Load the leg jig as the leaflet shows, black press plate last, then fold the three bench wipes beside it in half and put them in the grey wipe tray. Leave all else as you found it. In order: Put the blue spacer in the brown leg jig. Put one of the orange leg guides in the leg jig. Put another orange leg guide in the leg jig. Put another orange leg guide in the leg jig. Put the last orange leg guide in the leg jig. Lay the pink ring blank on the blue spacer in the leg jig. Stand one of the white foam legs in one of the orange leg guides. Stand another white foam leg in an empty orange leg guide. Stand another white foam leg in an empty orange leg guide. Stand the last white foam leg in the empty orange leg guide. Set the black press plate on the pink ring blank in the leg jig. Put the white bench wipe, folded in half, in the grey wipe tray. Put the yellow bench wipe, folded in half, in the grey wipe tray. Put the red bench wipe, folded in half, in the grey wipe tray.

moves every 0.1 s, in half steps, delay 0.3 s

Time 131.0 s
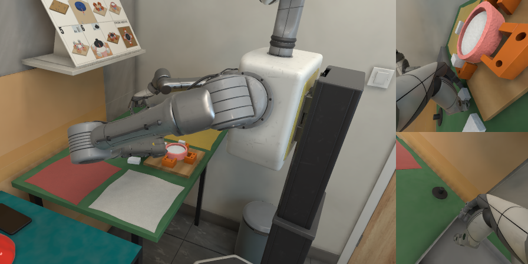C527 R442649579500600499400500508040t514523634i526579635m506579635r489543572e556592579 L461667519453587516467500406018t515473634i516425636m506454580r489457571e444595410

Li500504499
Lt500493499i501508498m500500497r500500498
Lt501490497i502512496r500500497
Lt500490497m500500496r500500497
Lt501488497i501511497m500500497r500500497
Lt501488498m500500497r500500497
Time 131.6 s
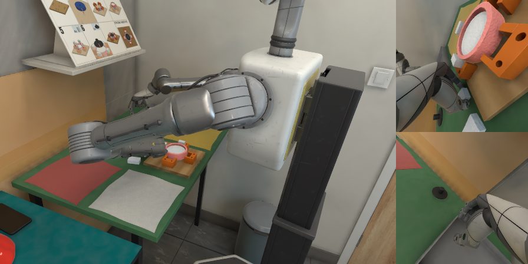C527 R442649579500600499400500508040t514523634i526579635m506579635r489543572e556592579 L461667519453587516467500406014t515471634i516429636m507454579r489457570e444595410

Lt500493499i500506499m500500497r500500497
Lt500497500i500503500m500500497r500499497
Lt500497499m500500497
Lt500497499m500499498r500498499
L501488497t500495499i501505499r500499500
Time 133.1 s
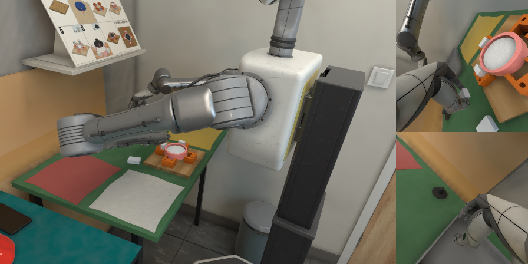C527 R442649579500600499400500508040t514523634i526579635m506579635r489543572e556592579 L463650517463591518478510403011t515469634i517432636m507452572r489455564e440589406

L515486486512480475500t500495499i500505498
L515486486512480475500t500495499
L515488486512480475500t500495499m500500501r500500501
L515488486514480477500t500494499
L513488487514480477500t500494499e523532473
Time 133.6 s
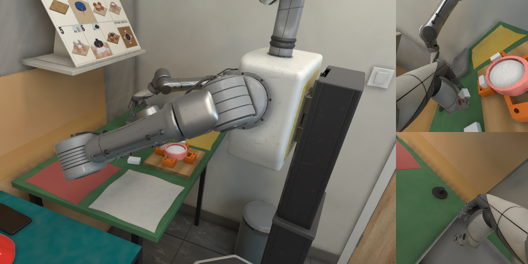C527 R442649579500600499400500508040t514523634i526579635m506579635r489543572e556592579 L468647514482596523500523403010t515469634i516432635m507452571r489455563e444598397

L515488486512480475500t500495499i501505499e522530476
L515488486512482475500t500495499e529538474
L515490486512482475500t500495499e533542474
L517492486512480475500t499495499e537542476
L516496485511480476500t499495499
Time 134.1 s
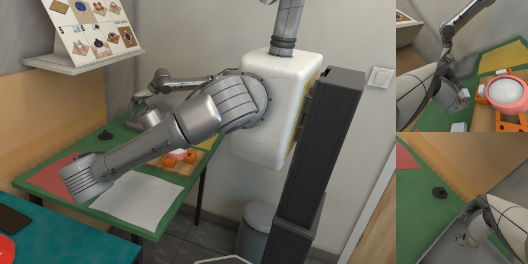C527 R442649579500600499400500508040t514523634i526579635m506579635r489543572e556592579 L472643511499595532525531408010t515469634i516432635m507453572r489455564e450608388

L515496486511480476500t499495499
L515498486514480477500t499495499i500505499
L517500486514480477500t499495499
L517500486512480475500t500493498i501507498
L515502486512480475500t499492498i501508498m500500499r500500499
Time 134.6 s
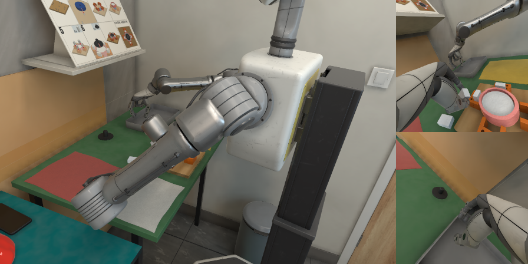C527 R442649579500600499400500508040t514523634i526579635m506579635r489543572e556592579 L476641508514589543549532419011t515469634i517432635m507453572r489455564e460619381

L516502485512480475500t499495499i501505499
L517502486512480475500t499494499i501506499
L517502486512480475500t499495499i501505499
L517504486512480475500t499494498i501506498
L517504486512480475500t499495499i500505499e568530487
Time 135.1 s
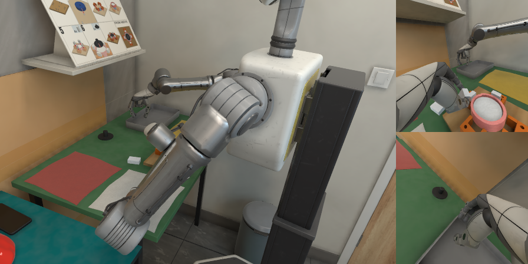C527 R442649579500600499400500508040t514523634i526579635m506579635r489543572e556592579 L481641505525578557570526433010t515469634i517432635m507453571r489455563e476631375

L517502486514478477500t499494498i500506498e569528488
L519502485514480477500t499495499i500504499e576528491
L518504484512480475500t499494499i501506499e581526492
L516504487511482476500t499495499i501504499
L515506490509484480500t499495499m500500501r500500501
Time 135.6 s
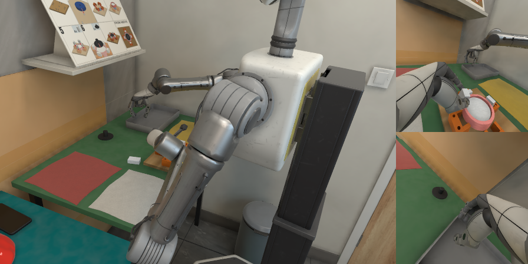C527 R442649579500600499400500508040t514523634i526579635m506579635r489543572e556592579 L485642503529564571586515451010t515469634i516432635m507453571r489455563e495640370

L512512492507488486500t499496499
L507518493505492492500t499496499
L504518495502496496500t499495499
Lt499495499
Lt499495499m500500501
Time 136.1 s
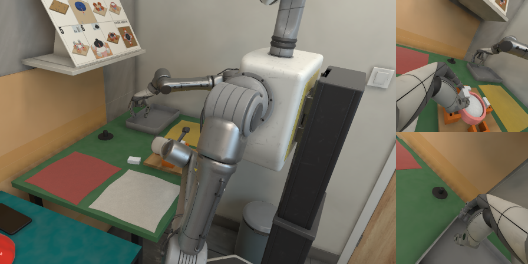C527 R442649579500600499400500508040t514523634i526579635m506579635r489543572e556592579 L489643500529551581594500465010t515469634i517432635m507453571r489455564e514646368

Lt499495499
Lt499495499
Lt499495499
Lt499495499
Lt499495499
Lt499495499
Lt499495499
Lt499495499
L499502498t499495499
L500506500t499495499
L502508499t499495499
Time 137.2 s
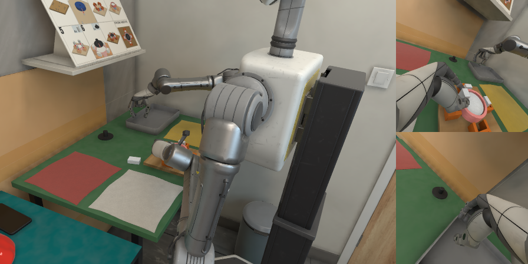C527 R442649579500600499400500508040t514523634i526579635m506579635r489543572e556592579 L490646500529550581594499467011t515469634i517431635m507453572r489455564e517646368

L501508497t499495499
L501510497t498495499
L501510497t498495499
L501508497t498495499
L502508499t498495498
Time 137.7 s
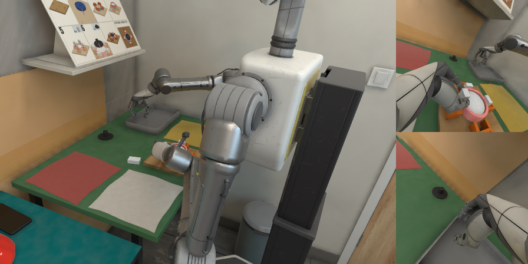C527 R442649579500600499400500508040t514523634i526579635m506579635r489543572e556592579 L489648500529550581594499467011t515469634i517431635m507453572r489455564e518646368

L502510499t498495498
L501510497t498495499
L501508497t498495499
L502508496t498495499
L501510497t498495499
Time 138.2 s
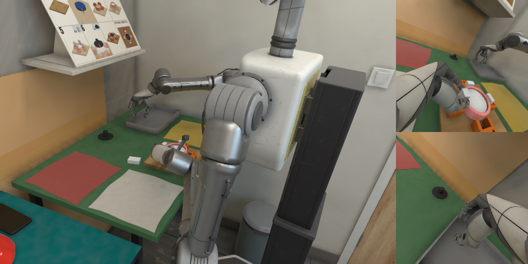C527 R442649579500600499400500508040t514523634i526579635m506579635r489543572e556592579 L490651500529550581594499467011t515469634i517431635m507453572r489455564e519646368

L501510497t498495499
L502508499t498495499
L502508499t499495499
L501510497t499495499
L501510497t499495499
